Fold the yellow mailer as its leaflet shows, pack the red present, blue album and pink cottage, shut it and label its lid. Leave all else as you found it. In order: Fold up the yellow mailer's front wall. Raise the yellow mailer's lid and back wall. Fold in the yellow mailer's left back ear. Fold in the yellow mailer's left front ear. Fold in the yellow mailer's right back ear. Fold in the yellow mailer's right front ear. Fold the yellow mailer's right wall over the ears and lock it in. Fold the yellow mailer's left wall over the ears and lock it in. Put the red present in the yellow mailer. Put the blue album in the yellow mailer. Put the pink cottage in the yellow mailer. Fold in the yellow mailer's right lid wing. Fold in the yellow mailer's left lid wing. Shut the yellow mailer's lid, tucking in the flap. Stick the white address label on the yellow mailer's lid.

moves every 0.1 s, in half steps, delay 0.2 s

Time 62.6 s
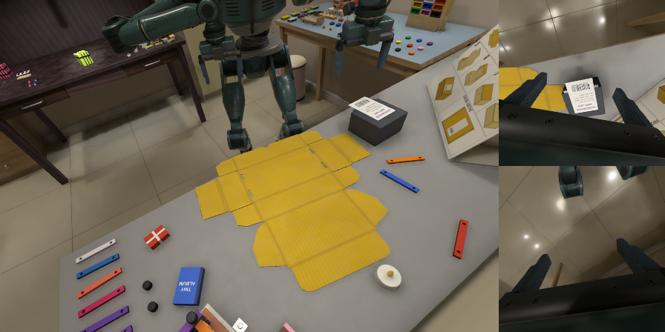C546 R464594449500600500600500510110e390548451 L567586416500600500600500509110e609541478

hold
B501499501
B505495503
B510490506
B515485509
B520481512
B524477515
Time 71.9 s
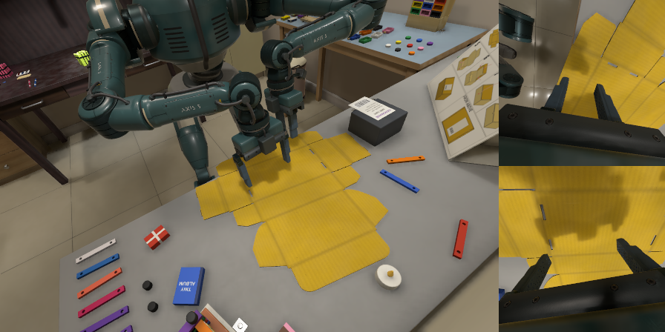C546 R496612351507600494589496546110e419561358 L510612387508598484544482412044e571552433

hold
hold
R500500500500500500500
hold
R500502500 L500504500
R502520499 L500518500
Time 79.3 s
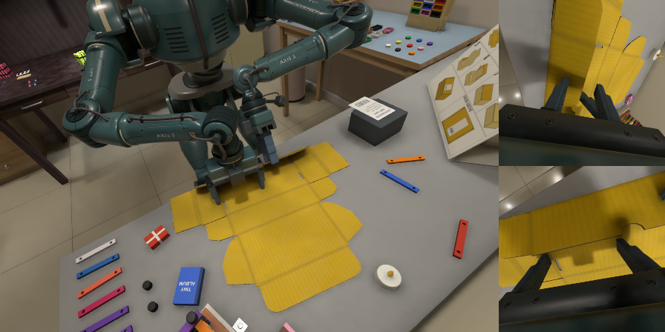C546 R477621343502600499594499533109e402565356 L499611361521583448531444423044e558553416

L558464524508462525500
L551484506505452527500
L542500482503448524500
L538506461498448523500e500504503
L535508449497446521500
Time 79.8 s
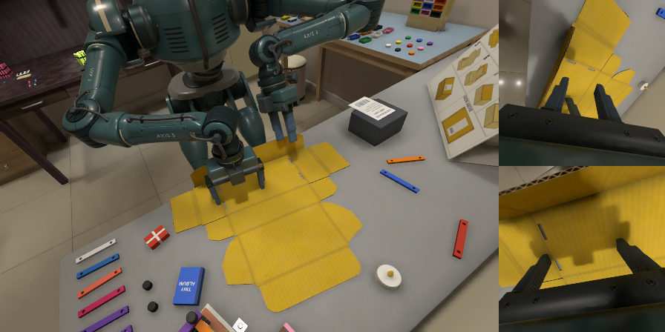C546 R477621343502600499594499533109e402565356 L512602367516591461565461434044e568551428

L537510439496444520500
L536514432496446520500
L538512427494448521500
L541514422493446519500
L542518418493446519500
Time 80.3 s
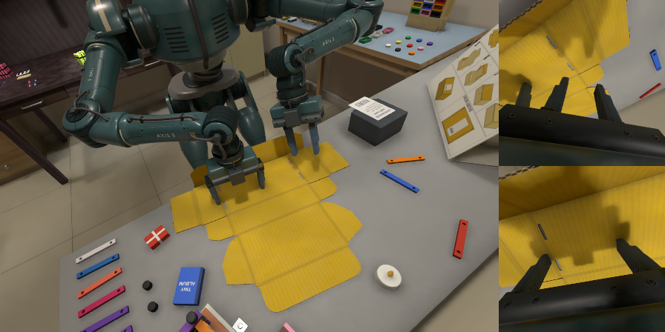C546 R477621343502600499594499533109e402565356 L522604352516593467594476478044e564554424

L544522417493448522500
L545528418493452522500e468514469
L540532430493464519500e472510474
L532536445493476517500
L525540459493484514500
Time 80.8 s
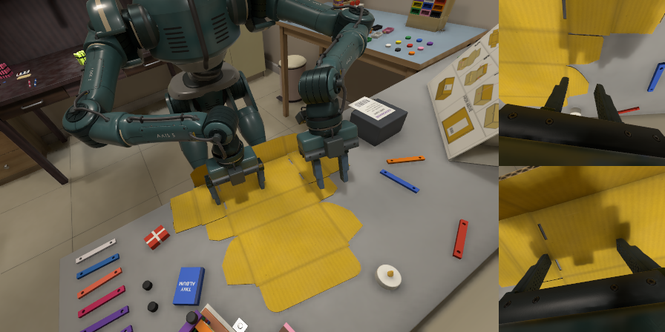C546 R477621343502600499594499533109e402565356 L534610330513594469596496526044e556558415

L519538470494490511500
L511524482495496507500
L505510493
hold
hold
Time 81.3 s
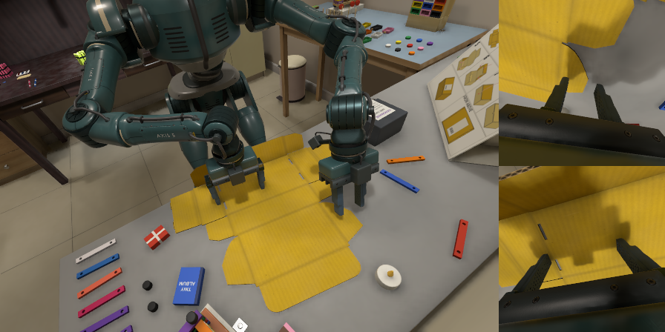C546 R477621343502600499594499533109e402565356 L539618322507594466592507537044e553562414

hold
hold
L502504499
hold
L500504497
L500504497
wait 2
L501512492
L500520484500504500500
L499524480
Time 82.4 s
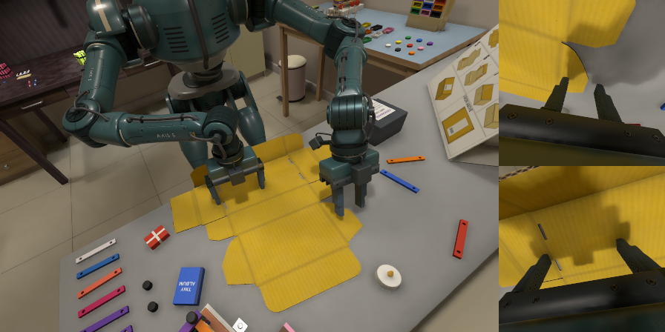C546 R477621343502600499594499533109e402565356 L539618322507594465593507537044e552562413

L499522480500504500500
L492514485
L489512488
L484512488
L481512487
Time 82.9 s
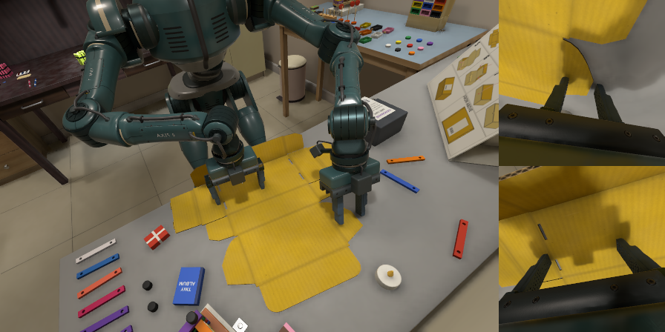C546 R477621343502600498594499533109e402565356 L538621319507594466593506535045e548563410

hold
L489510494
L489506494
L489500494
L488490492
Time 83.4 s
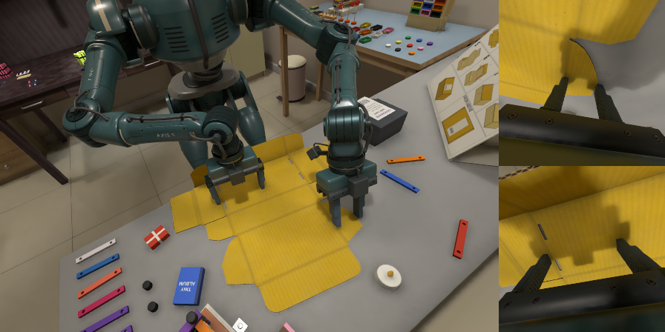C546 R477621343502600499595499533109e402565356 L537621318508594466593505535045e547563409

L485480492
L482474492
L479474491
L482484492
hold
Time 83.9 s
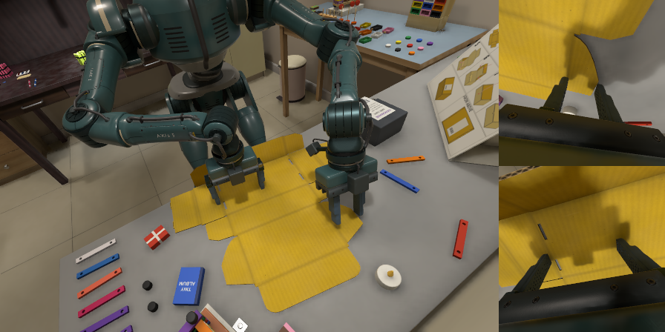C546 R477621343502600499595499532109e402565356 L536616317508594466594505535045e547561409

L488502495
hold
hold
L502506499496502514500
L514512504493502525500
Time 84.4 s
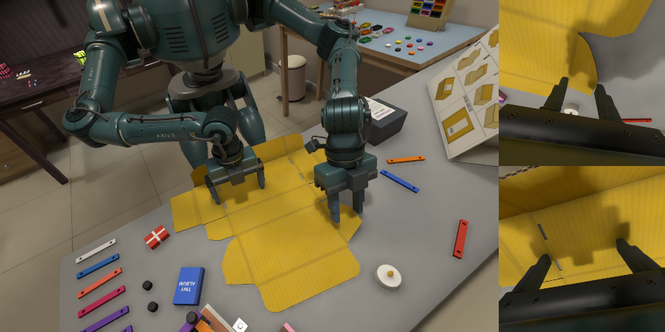C546 R477621343502600499595499532109e402565356 L535615317508594466594505535045e547560409

L517524504493502519500
L514532501495500510500
L500526497
L490514495498500504500
L482508492498500510500
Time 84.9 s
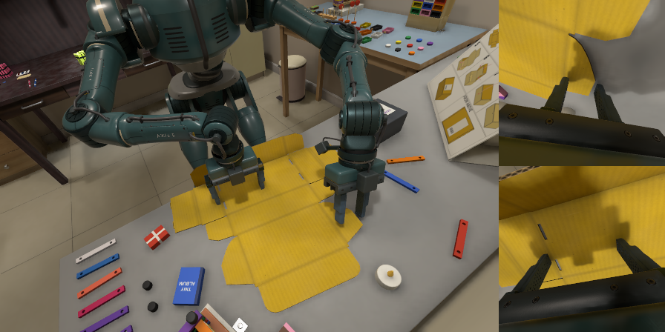C546 R477621343502600499595499532109e402565356 L538620318495592461592519534044e551565413

L479504491496500517500e501502502
L479494491491502526500
L479484491486502536500
L472478492484502543500
L468478496486502544500
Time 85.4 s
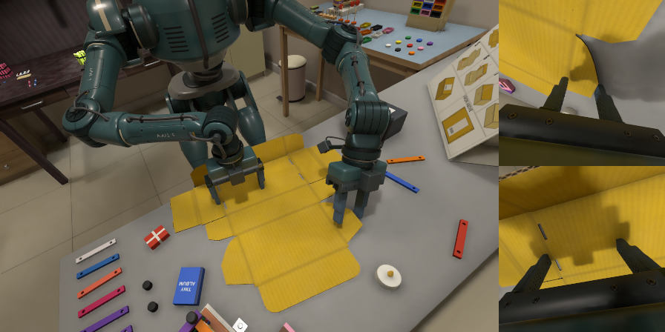C546 R477621343502600499595499532109e402565356 L536618317480587455587536532046e553566416

L470488497491504529500
L480500496496502511500
L490502495500500506500
hold
hold
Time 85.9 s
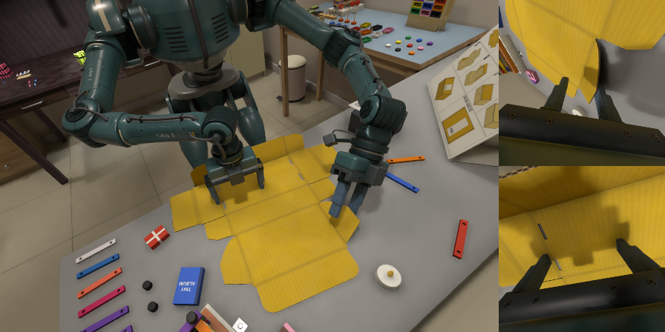C546 R477621343502600499595499532109e402565356 L532614317463578450578555528044e555570419

L498514494500502500460
L499524493500504500460
L499518493500502503460
L498508494500500503465
hold
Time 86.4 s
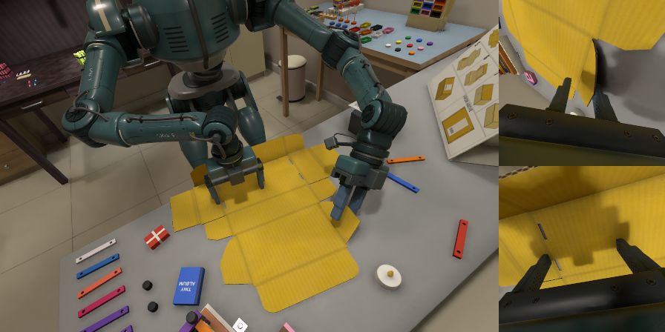C546 R477621343502600499595499532109e402565356 L533617316462578450578556527027e553571418

hold
hold
hold
L501490504488508508500
L502472511475516517500
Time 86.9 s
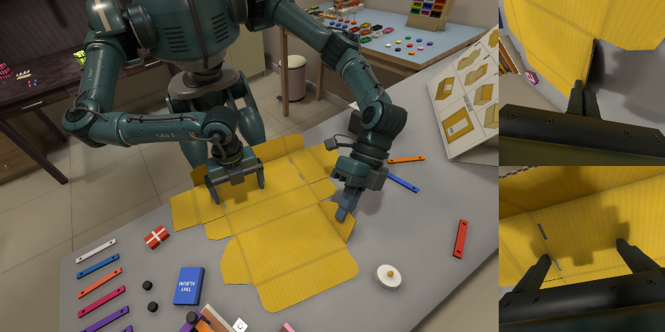C546 R477621343502600499595499532109e402565356 L532617316461577450578557527002e553571418

L500456521468524515500
R495538507498494504500 L497448530467536510500
R495538507487494501500 L493448538467548502500
R495538507476496497500e482506500 L490446546468556494500
R495536507469496495500e477508501 L488452550471560482500
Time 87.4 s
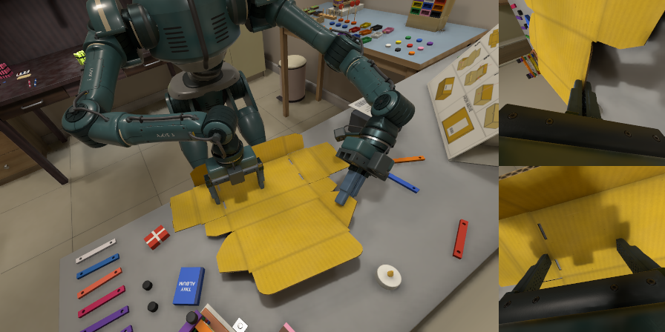C546 R477621343504600492595499533109e401565356 L531604323439554443573567485003e559577429

R494536505469496495500e481514503 L487464552473560475500
R494536505469496495500 L487474552472558474500
R494536505472496495500 L487482549472556474500e511482504
R497538505484496500500 L488488545471554470500e511480504
L490494540470552468500e510484502
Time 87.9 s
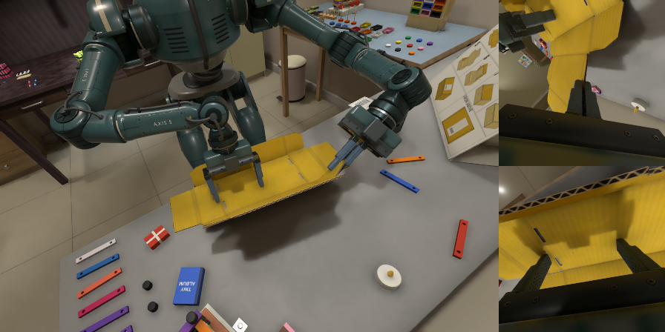C546 R477620343513593465594499533109e395565356 L529596336426554460565544438003e562574432

L489498533468552472500
L488502529469554474500
L488504523471556475500
L489506518472558477500
L489506512473558475500
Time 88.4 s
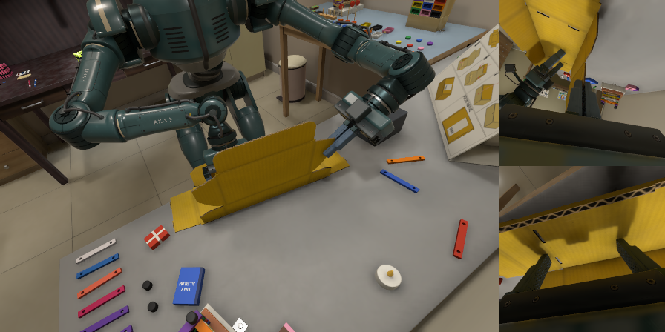C546 R477620343514592463594499533109e395565356 L527594345425562478533506406003e563572431

L488508508477552477500
L491508502487532485500
hold
hold
L498510501502474487500
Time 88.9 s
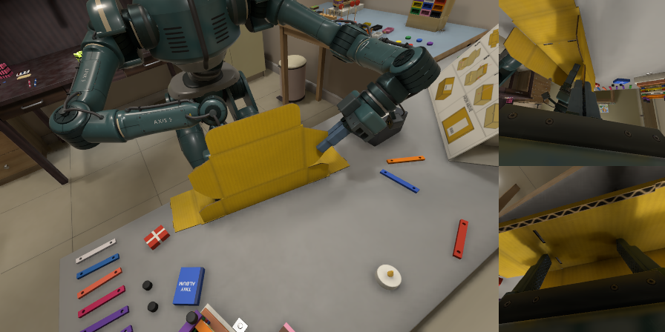C546 R477620343514592463594499533109e395565356 L525593348428569493496486401002e561569426

L498510510501448480500e543508571
L498508515500440479500e546502580
R494534505 L496506514500444482500
R482504510 L496506511495466486500
R465472512504498507500 L495506507491488489500
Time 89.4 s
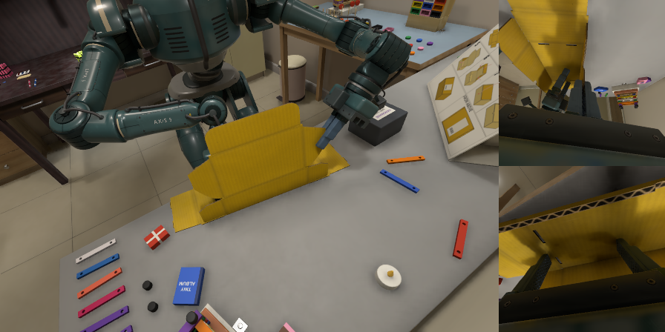C546 R477620343514592463594499533109e395565356 L525594352445576466533482407003e570571442

R439458500505500503500 L498506507489498491500
R417464490507502499500 L499508508486500491500
R406476486509502498500e400474513 L498510513484500490500
R409478487510500496500e401470520 L496512514480500489500
R409480487512500492500 L496516520475500487500
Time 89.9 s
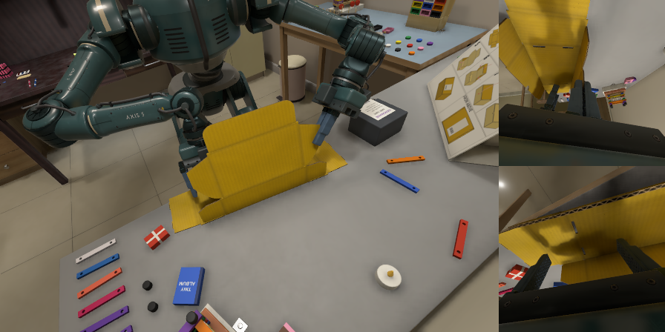C546 R456611343514594469594497533110e377560357 L524595355452574453535467412002e572571450

R407484488515500490500 L496520522471500485500
R407486488516498488500 L494522524468500485500
R416488489516498488500 L494524524468500485500
R448494492 L494526524470500487500
R483500496503500497500 L493528522470500487500
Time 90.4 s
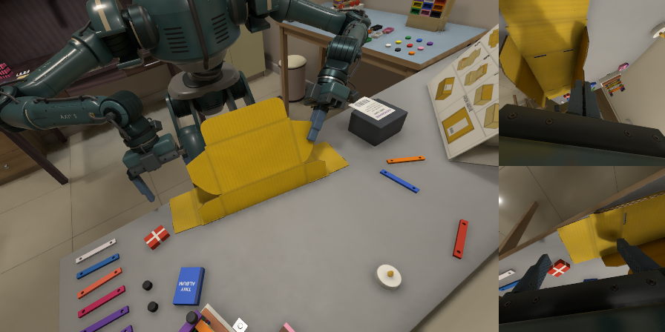C546 R434607340523596481593484533110e349554369 L522598361458564435529442424002e575571465

R500502500 L494528521470498487500
L494528521470498487500
L494528521470498487500
L493528519471500488500
L493520514483500493500
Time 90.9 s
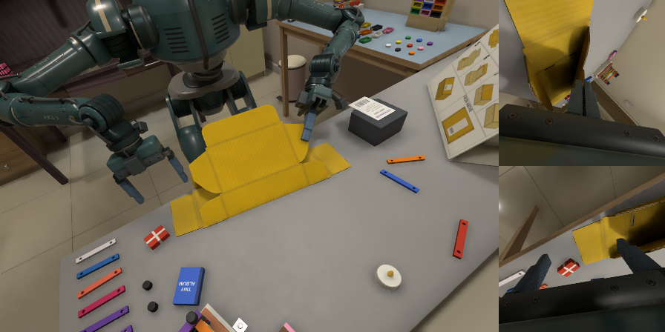C546 R432607340524595483593482533110e347553371 L520604367465545418522419446002e573573479

hold
hold
hold
hold
L505494490521500506500
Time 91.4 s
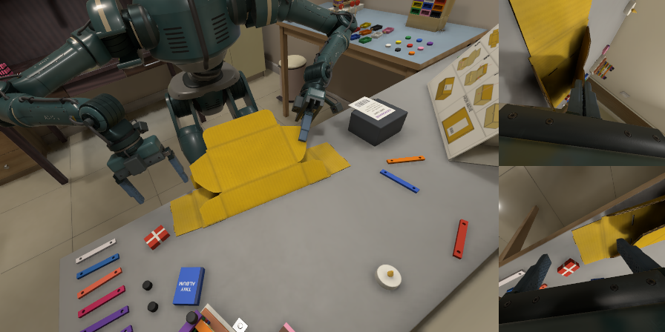C546 R432607340524595482593483533110e347553371 L519605369467539414519414453002e571577483

L509480479537500512500
L513474473544500514500
L512472471546500516500
L511474470547500517500
L511478470546498516500
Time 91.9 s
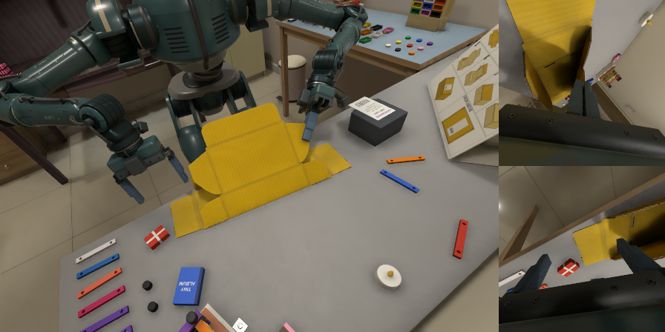C546 R432607340524595482593483533110e347553371 L521600364461560430527435429002e576569469

L511482467546498516500
L512486465546498516500
L514492464546500516500
L514496464546500516500
L512502463547500515500
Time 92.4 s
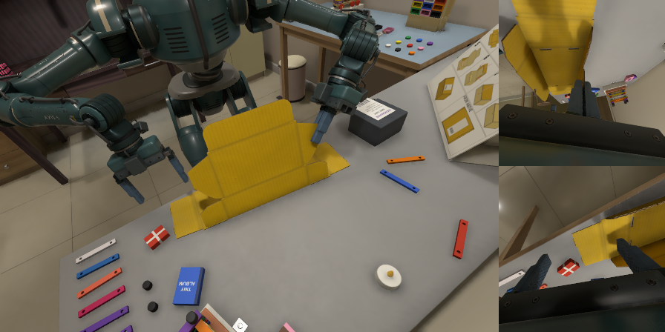C546 R432607340524595482593483533110e347553371 L524594354449577461534477409002e572569446

L513506460547500515500
L514510461546500513500
L512512465540498510500
L509510479524498503500
L503508495509500498500
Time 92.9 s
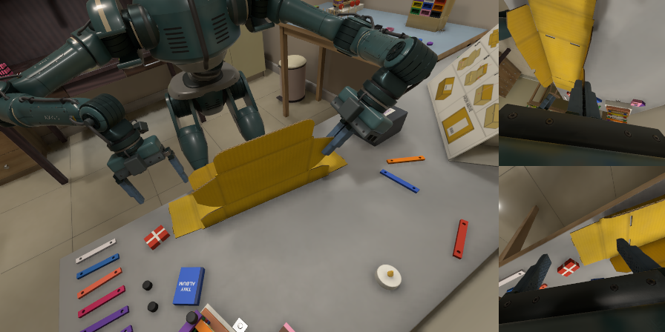C546 R432607340524595482593483533110e347553371 L528594344436577495534522408002e560563421

L503506500
hold
hold
R526502499502498509500
R554506498506496516500
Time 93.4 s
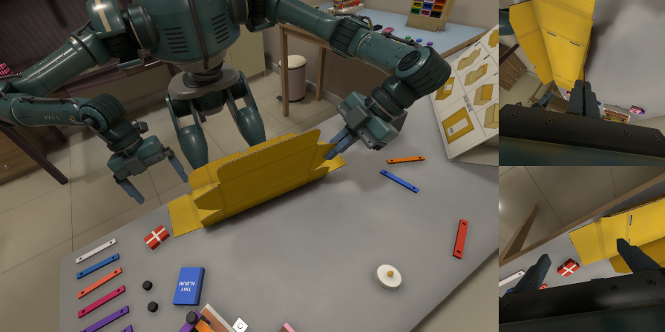C546 R432607340523596483593483533110e347553371 L528594343436576497534525409002e558562419

R577512497510494521500
R585520497511492522500e617510443
R589530502511494522500e624510453
R585538506511496519500e618512468
R569542509511498512500
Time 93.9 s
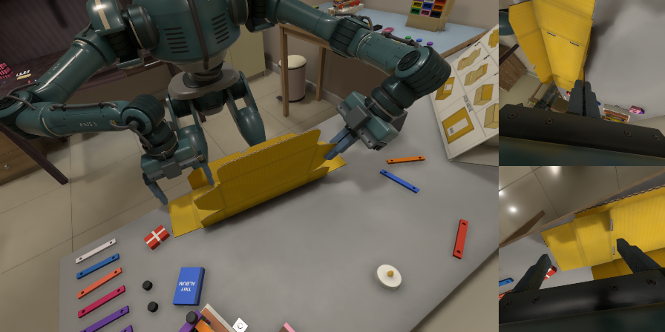C546 R452611339507599492593497537110e374557357 L528594343436577497534525409002e558562419

R548542509509500508500
R525542505
R508536501502500499500 L501504502
R500534500
R497542500500500503500
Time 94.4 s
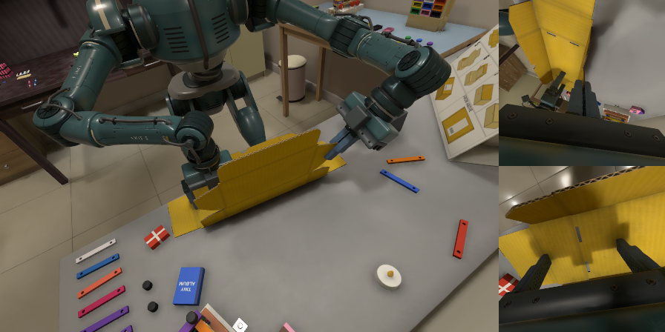C546 R463621341501600500593499538109e389561355 L528594343436577496534524409002e558562419

R497544500
hold
hold
L502504496500500500500
hold
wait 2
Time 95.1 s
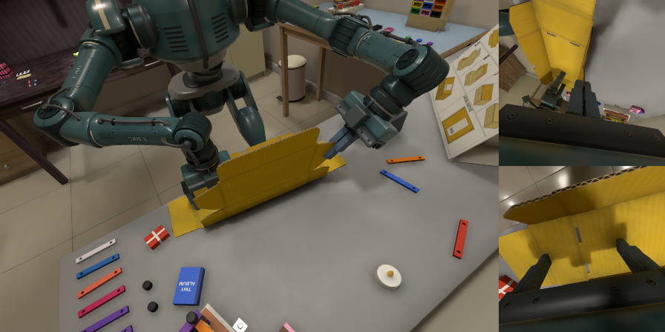C546 R463621341501600500593499538109e389562355 L528594343436577496534523409002e558562419

R496544501 L502504496501500502512
R493544504 L506506498
L518508505498492515500
R493544504 L533510511492482531500
L543514510496474538500
L545516503505466536500
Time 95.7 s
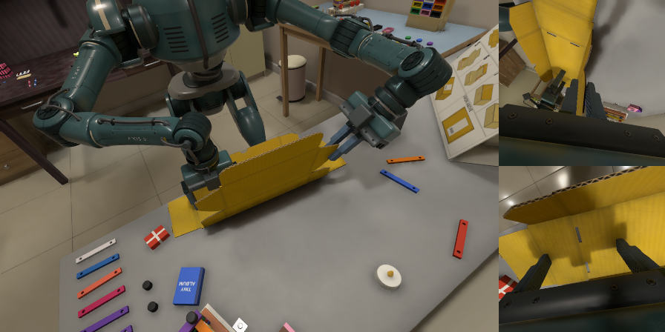C546 R463621341502600499593499538109e389562355 L533596345426566487539526412014e561566424

L539518496520454520500
L530520489531446505500
L522522486536444498500
L518526484538444498500e517492525
L510532484540446500500
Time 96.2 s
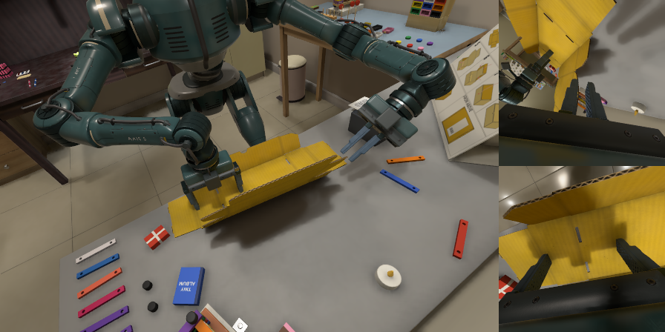C546 R463621341502600499593499538109e389562355 L541600344429562468566546441014e566571435

L501538480541448504500
L490550477545450512500
L480556475543452516500
L476554484534460515500
L476544500523470512500
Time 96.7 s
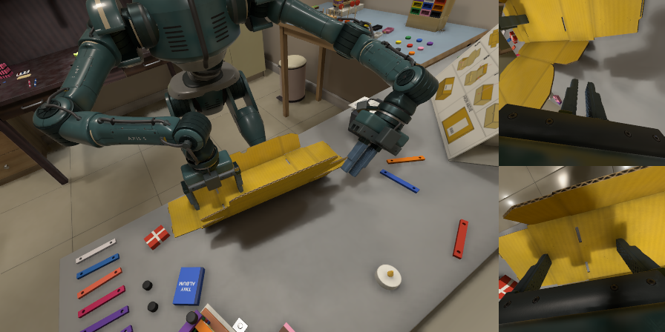C546 R463621341502600499593499538109e389561355 L540611339441572464578563500014e565572434

L477528525504482502500
L480510547485492492500
L479502555478498484500
L474504555480498480500e533488577
L464504550482496476500
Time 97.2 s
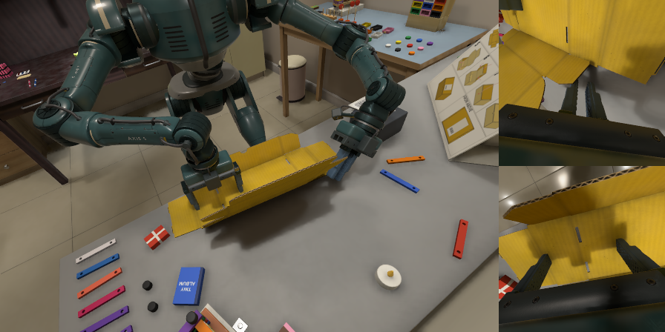C546 R463621341502600499593499538109e389561355 L534616348449573454578562512014e569575448

L456502541486494472500
L446502529498490470500
L439502516508486469500
L438506499515480463500
L442514485519476457500
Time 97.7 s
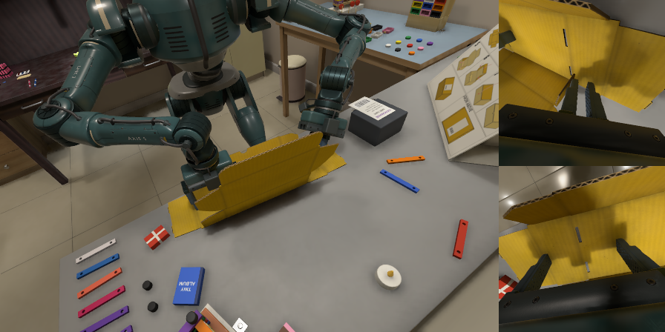C546 R463621341502600499593499538109e389562355 L519617359478581446592536517014e572573454

L451516468517476461500
L462514456515480468500
L475510450512486474500
L488504452510490481500
L496502469506494489500
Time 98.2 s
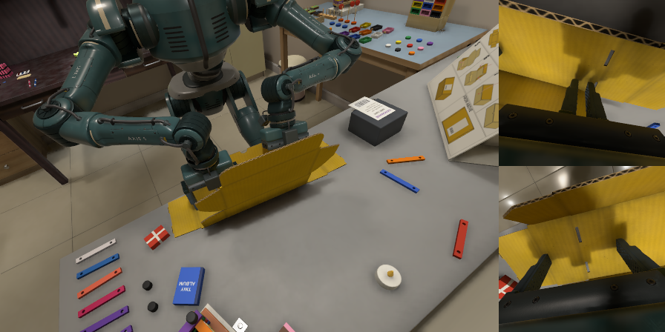C546 R463621341502600499593499538109e389562355 L509619350512589455593505536014e556578426

hold
hold
hold
hold
hold
L502506496
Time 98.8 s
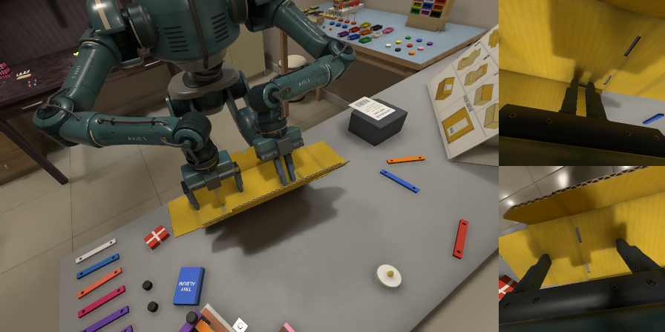C546 R463621341502600499593499538109e389562355 L508619347518589458592500538014e552578422

hold
L500506497
hold
hold
L496492520505500503500
L493478546512500505500
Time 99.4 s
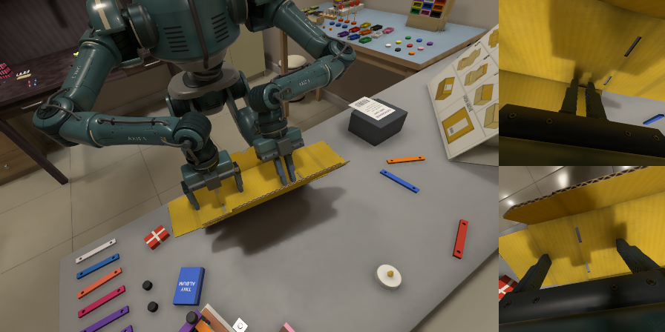C546 R463621341502600499593499538109e389562355 L508619346518589458592500538014e552578422

L500458561518500508500
L511442565524500509500
L525436566528500510500e535462512
L532440567526500512500e547442520
L524464580524500509500e553440533
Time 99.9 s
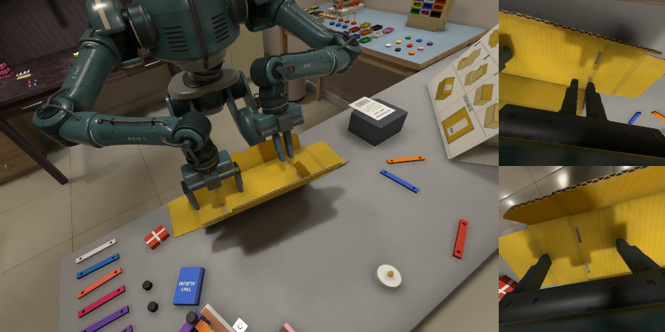C546 R463621341502600499593499538109e389562355 L510606363511596474592500538014e558573425

L513492594519500507500e545464546
L507508603517500507500
L506518598515500505500
L511548565
L520576525501500502500
